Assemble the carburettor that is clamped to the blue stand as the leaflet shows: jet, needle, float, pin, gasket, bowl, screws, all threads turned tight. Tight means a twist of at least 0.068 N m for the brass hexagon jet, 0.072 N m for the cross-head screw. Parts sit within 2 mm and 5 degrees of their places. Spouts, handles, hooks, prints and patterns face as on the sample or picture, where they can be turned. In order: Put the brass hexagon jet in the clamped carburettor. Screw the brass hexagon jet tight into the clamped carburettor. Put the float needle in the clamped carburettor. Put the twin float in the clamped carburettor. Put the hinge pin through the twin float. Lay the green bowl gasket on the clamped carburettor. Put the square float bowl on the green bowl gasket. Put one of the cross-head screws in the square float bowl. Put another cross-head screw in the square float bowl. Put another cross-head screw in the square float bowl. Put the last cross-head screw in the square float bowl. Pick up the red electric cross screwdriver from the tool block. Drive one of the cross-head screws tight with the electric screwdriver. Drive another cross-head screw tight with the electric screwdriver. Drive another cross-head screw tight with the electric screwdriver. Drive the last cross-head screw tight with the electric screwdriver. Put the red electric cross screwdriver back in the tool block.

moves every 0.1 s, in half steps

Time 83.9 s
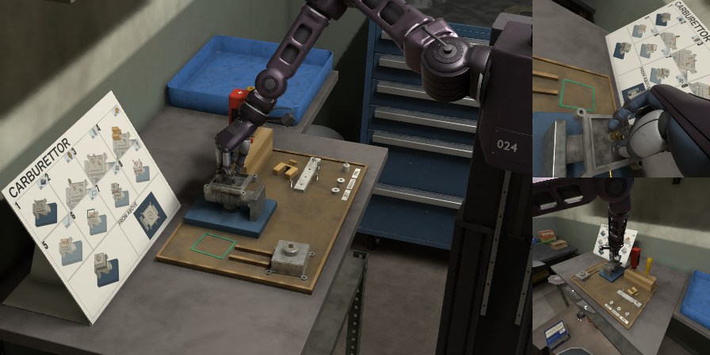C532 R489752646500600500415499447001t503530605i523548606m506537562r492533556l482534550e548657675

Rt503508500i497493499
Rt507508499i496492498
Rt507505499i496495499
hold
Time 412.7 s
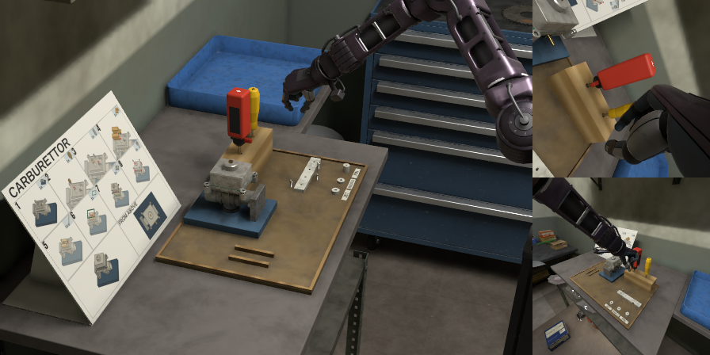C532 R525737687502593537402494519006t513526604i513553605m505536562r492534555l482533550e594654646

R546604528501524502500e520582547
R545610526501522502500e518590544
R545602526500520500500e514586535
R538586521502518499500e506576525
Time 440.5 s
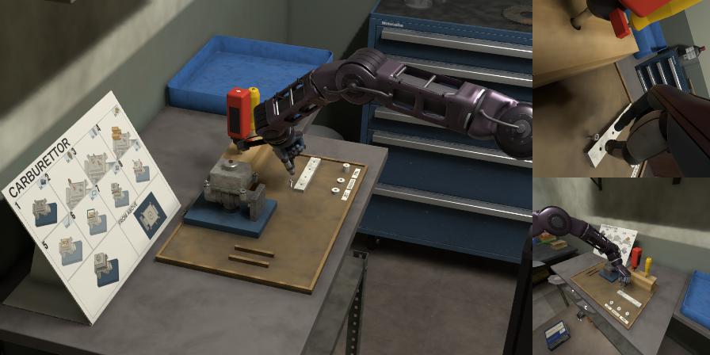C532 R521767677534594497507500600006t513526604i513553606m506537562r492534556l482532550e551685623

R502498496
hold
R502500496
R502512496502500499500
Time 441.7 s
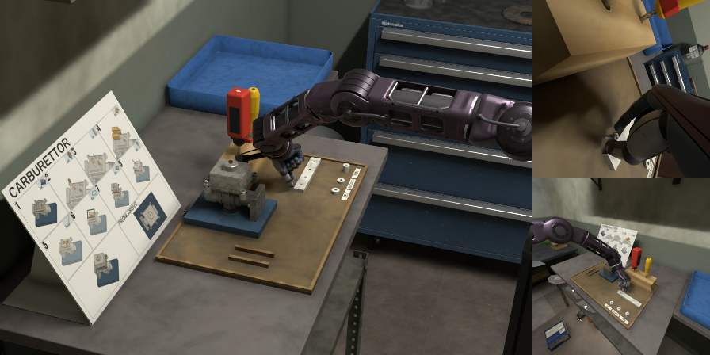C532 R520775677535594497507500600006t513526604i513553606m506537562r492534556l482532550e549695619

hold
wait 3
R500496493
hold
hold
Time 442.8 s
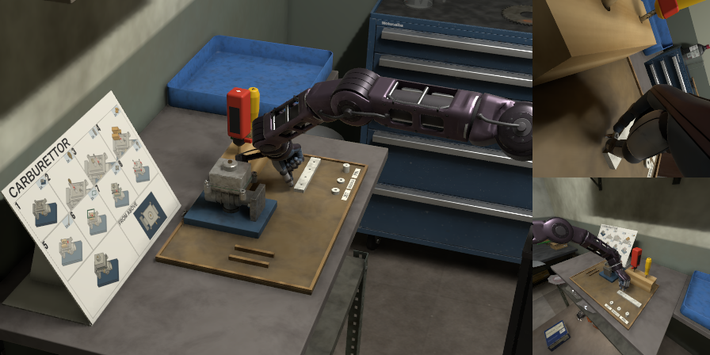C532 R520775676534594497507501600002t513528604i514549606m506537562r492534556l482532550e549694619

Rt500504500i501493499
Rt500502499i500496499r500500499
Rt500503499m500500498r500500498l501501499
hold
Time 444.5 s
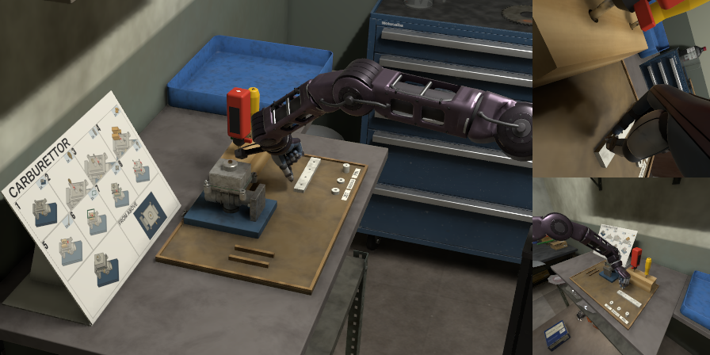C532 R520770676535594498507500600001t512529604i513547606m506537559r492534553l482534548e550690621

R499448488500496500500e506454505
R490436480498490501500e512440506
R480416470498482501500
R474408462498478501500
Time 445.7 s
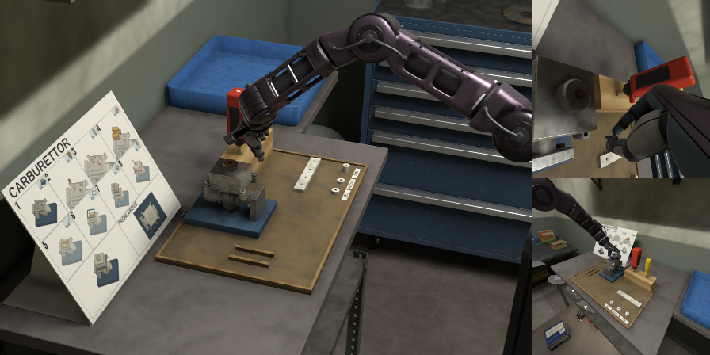C532 R500746653529595513456502590001t512529604i513547606m506537559r492534553l482534548e555664619

R484516475498484501500
R493524488
R500520497
R502508499
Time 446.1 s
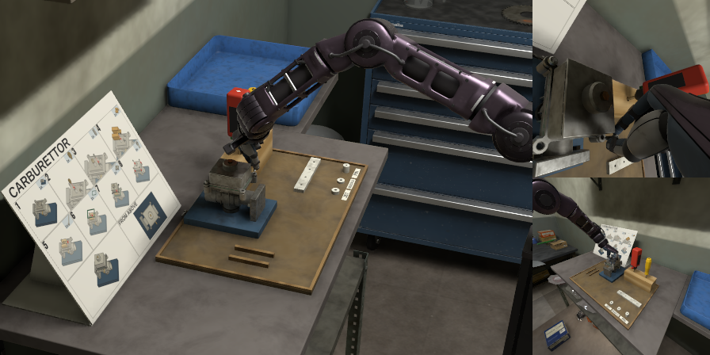C532 R499749651529595514452502588001t512529604i513547606m506537559r492534553l482534548e553667619

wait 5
R502500499
hold
R502500499
hold
hold
R500502497
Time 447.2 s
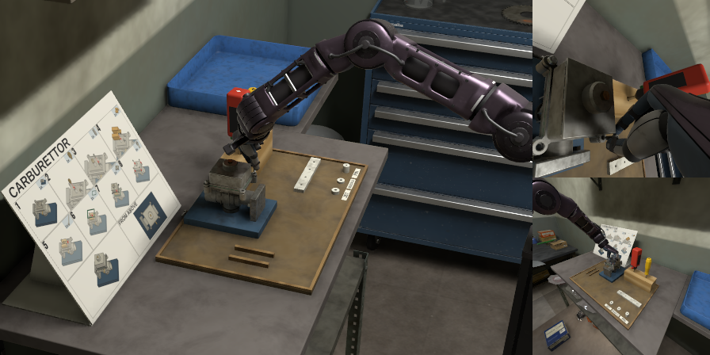C532 R499750652529595513452502588001t512529604i513547606m506537559r492534553l482534548e553667619

R500504497
R500506497
R500504497
R502504499
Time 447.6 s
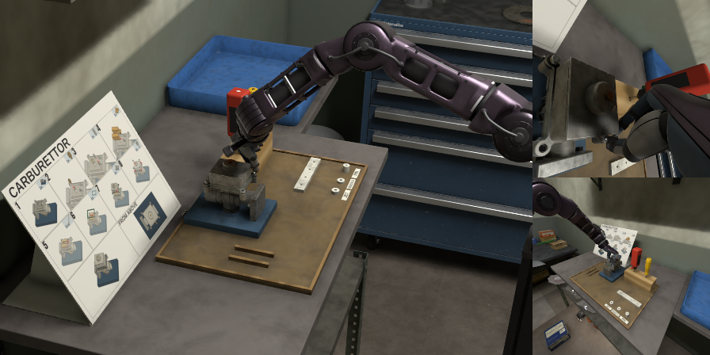C532 R498751652529595513452502588001t512529604i513547606m506537559r492534553l482534548e553668619

R502506499
R503508498
R502510496
hold
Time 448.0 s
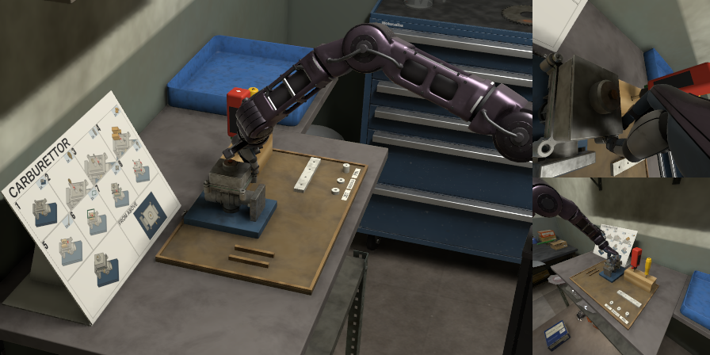C532 R498752652529595513452502588001t512529604i513547606m506537559r492534553l482534548e552669619

hold
hold
Rt501502499i500499499
Rt500501500i500499500
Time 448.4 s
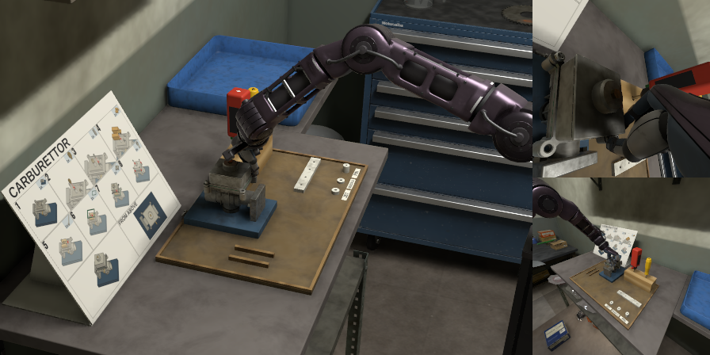C532 R498753652529595513452502588001t512529604i513547606m506537559r492534553l482534548e552669619

R502500499t500499500i500501500
Rt500496500i500503500
Rt500495500i500504500
Ri499505500
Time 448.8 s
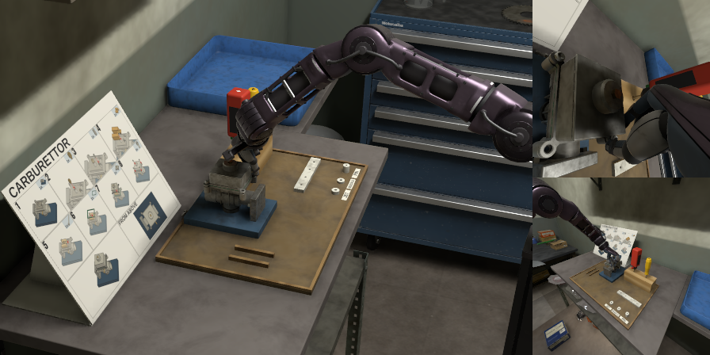C532 R498753652529595513452502588005t512526604i513549606m506537559r492534553l482534548e552670619

Rt500500501i499504500m500500502r500500501l500500501
Rt500501500r500500502
Rt500502500
Rm500500502l501499502
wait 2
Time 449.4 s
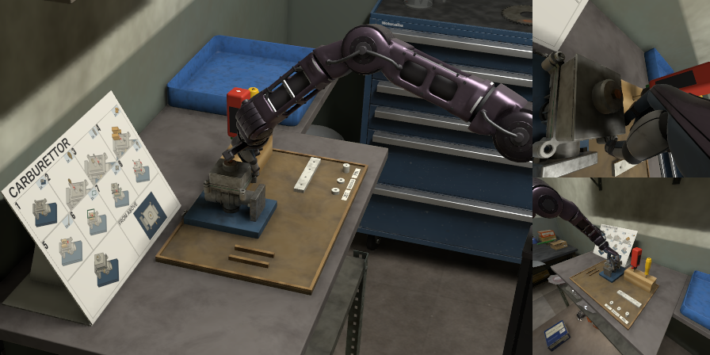C532 R498753652529595513452502588007t512526605i513553606m506537562r492534555l482533550e552669619

R503480498
R503460498
R502440496
R502434496502498499500
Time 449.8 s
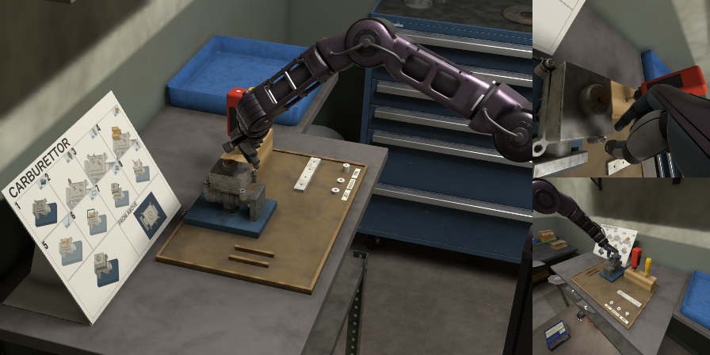C532 R498747652528595513452502588007t512526605i513553606m506537562r492534555l483532550e554665619

R501446492502490499500
R502466486502482499500r499500501
R500484477503472500500
R500492473503464500500
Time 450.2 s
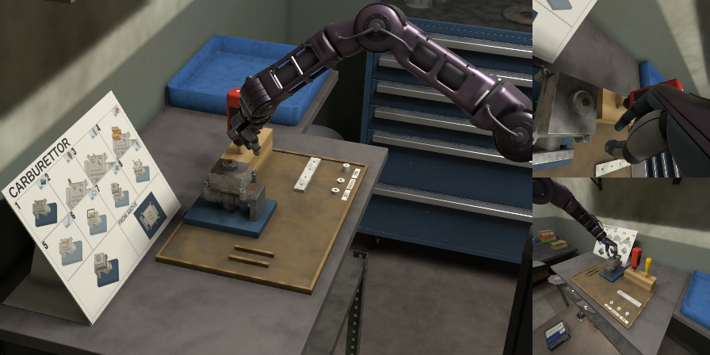C532 R498739650527595518443501582007t512526605i513553606m506537562r491534556l482533550e557659619

R500498470503460500500
R500498467502458499500e510478493
R502498469503458498500
R502498469503458498500
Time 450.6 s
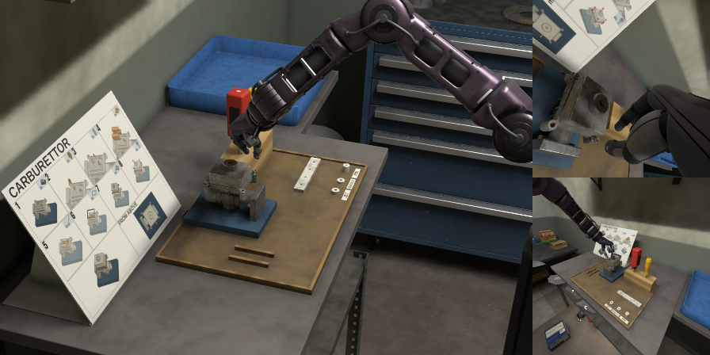C532 R498739644522594526423500563007t512526605i513553606m506537562r491534556l482533550e559654618

R500498470503458500500
R500498470503458500500
R500498470503458500500
R502498469502458499500
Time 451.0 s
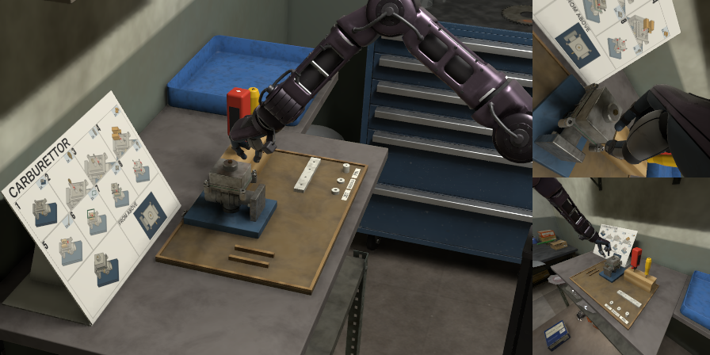C532 R497739639514593534408499539007t512526605i513553606m506537562r491534556l482533550e562651618

R502498469502458499500
R503498470503458500500
R501500472503460500500
R501498472503460500500
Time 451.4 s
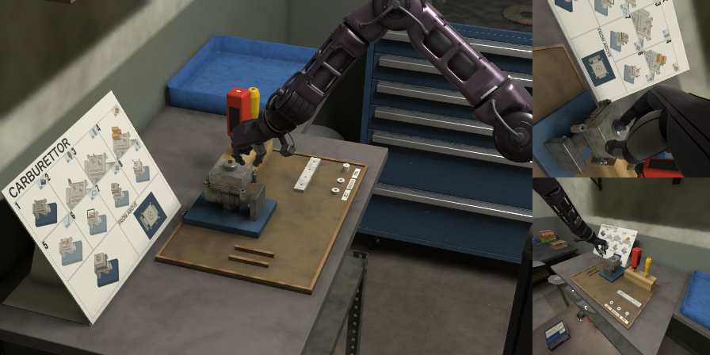C532 R496739634504593538401499512007t512526605i513553606m506537562r491534556l482533550e565649620

R502498476502460499500
R503498480500458497500
R503498488498458497500
R502496493495460496500
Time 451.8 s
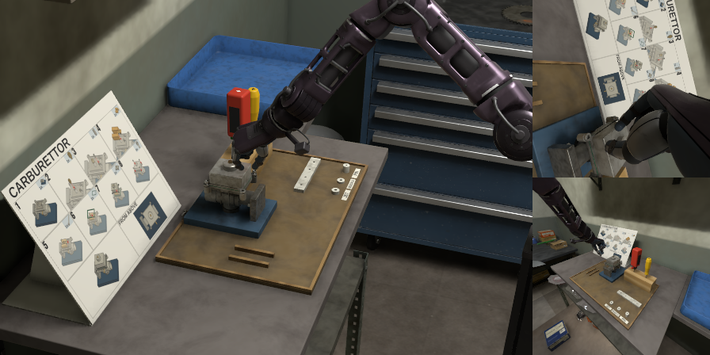C532 R496739630495592538401501484007t512526605i513553606m506537562r491534556l482533550e568649624

R502496499492460496500
R503496500494458495500
R502496499494458495500
R502496499494460495500
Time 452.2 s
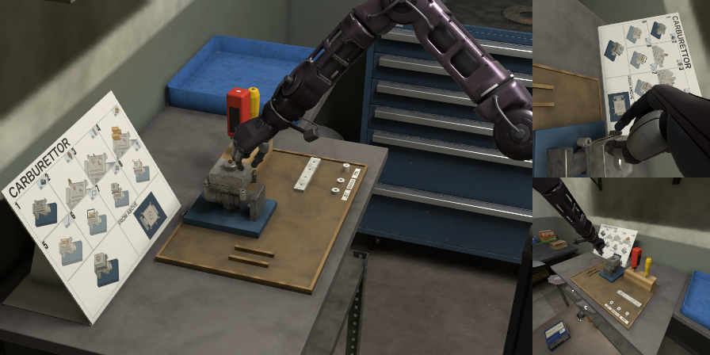C532 R496738630488594531410503457007t512526605i513553606m506537562r491534556l482533550e569648625

R502496499492460496500
R503496500492460496500
R503496500494458495500
R503496500494458495500
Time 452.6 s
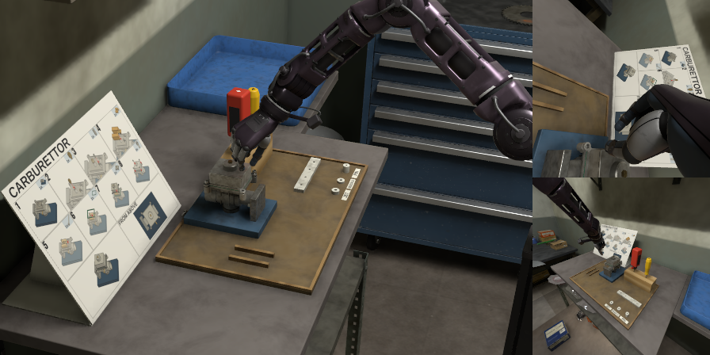C532 R496737630484596523424502435007t512526605i513553606m506537562r491534556l482533550e568650626

R503498498494458495500
R502498496492460496500
R502496499494460495500
R500496500494462495500
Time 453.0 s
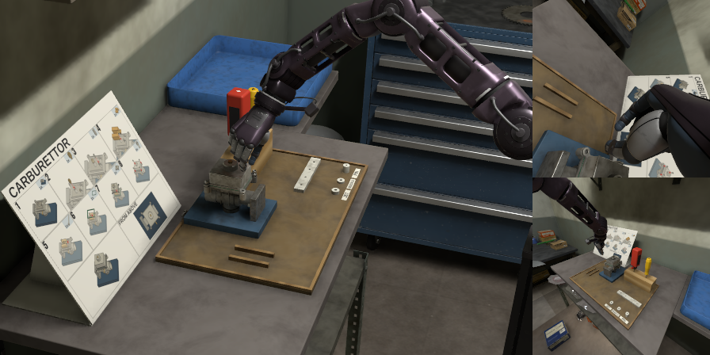C532 R496737630482597513445501416007t512526605i513553606m506537562r491534556l482533550e566655627

R502496499494464495500
R502498499495470496500
R503498498495476496500
R502498496498484497500
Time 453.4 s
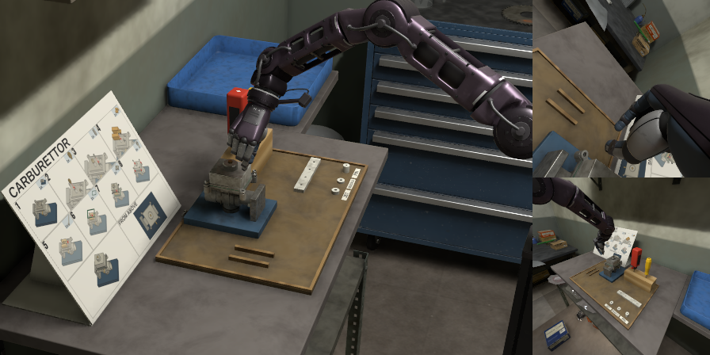C532 R496737630482598506463499407007t512526605i513553606m506537562r491534556l482533550e563661628

R502498496499492498500
hold
hold
hold
Rt500496501i500505501
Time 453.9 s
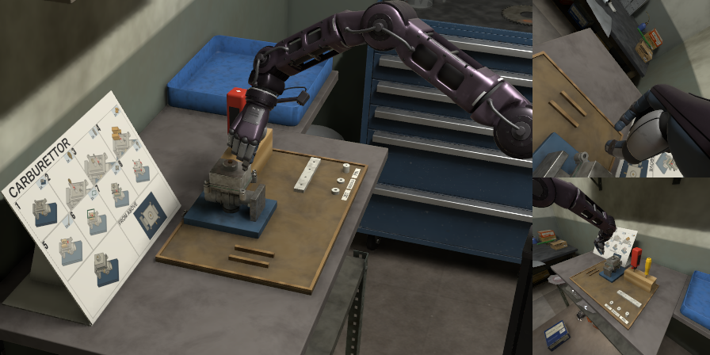C532 R496737630483598504468499405007t512526605i513553606m506537562r491534556l482533550e562662628

Rt500485502i499517502
Rt500473501i499528500
Rt500469498i500529497
Rt500477496i501520496
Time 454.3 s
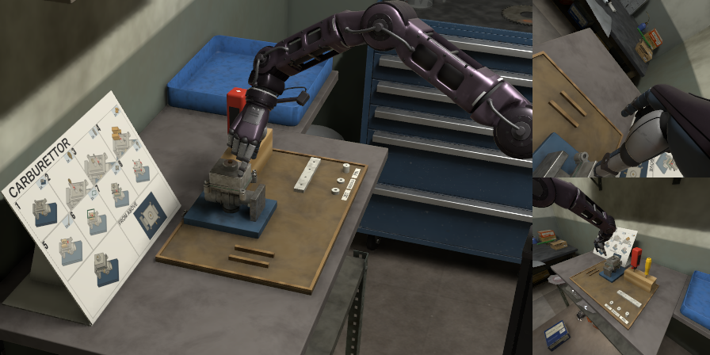C532 R496737630483598504468499405050t512497605i512583606m506537562r491534556l482533550e562662628

hold
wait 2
Rt500499500
hold
hold
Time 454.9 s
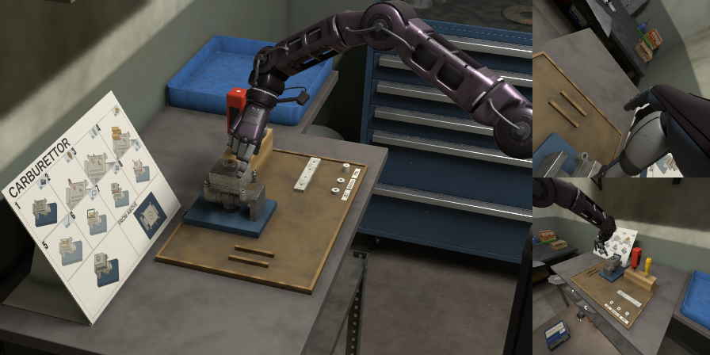C532 R496737630483598504468499405061t512489603i513589604m506537562r491534556l482533550e562662628

hold
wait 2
B499495500
B498486500
B497474500
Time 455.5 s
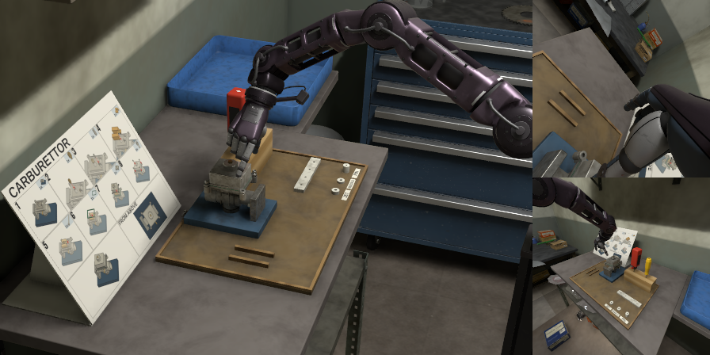C532 R495736631483598505468499405061t512489603i513589604m506537562r491534556l482533550e560662629

B497463500
R494504502 B496455500
B495449499
B494448499
